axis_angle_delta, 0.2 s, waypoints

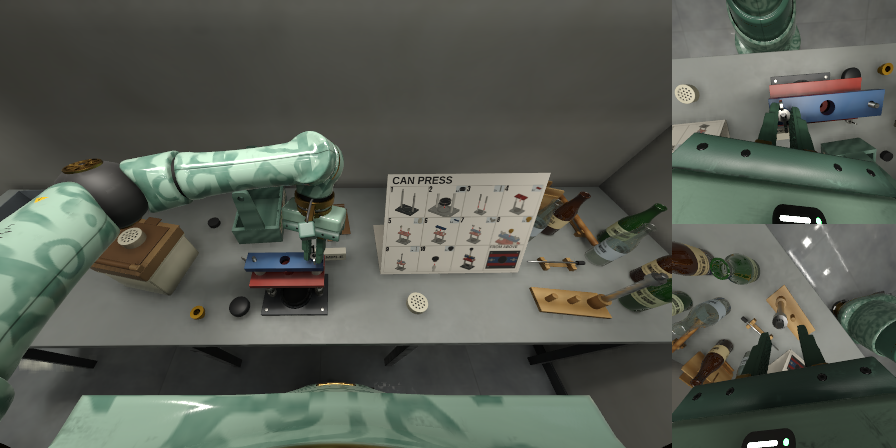R 340 -709 1013, -1 1 -100, -87 50 1, 38. L 375 48 1002, -25 7 -97, 29 96 -1, 16. Base. Head 0 52. Camera 121 0 1427, 62 0 -78, 0 -100 0

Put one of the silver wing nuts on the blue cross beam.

right position: 0.0 0.0 0.0
left position: 0.1 -0.1 -0.1; rotation: -0.46 -0.34 0.82 0.5; gripper: 4.4
base: 0.0 0.1 0.0
